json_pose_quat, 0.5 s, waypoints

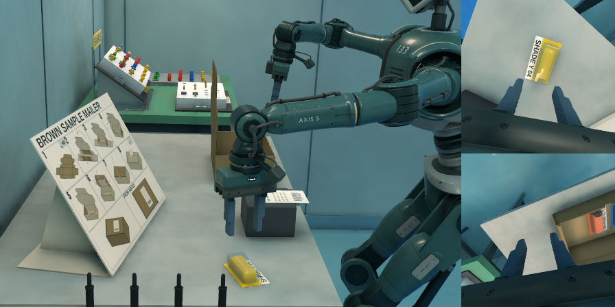R 455 -179 975, 14 0 -99, -3 100 -1, 40. L 462 617 891, -1 -1 -100, 85 53 -1, 49. Base. Camera 366 1764 1398, 11 -95 -30, -99 -12 4
{"right": {"position": [0.455, -0.179, 0.975], "rotation": [0.070, -0.017, 0.997, -0.001], "gripper": 0.040}, "left": {"position": [0.462, 0.617, 0.891], "rotation": [0.001, -0.484, -0.875, 0.005], "gripper": 0.049}, "base": [0.000, 0.000, 0.000]}

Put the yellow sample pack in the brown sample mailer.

{"right": {"position": [0.455, -0.179, 0.974]}, "left": {"position": [0.464, 0.641, 0.887], "rotation": [0.003, -0.510, -0.860, 0.001]}}
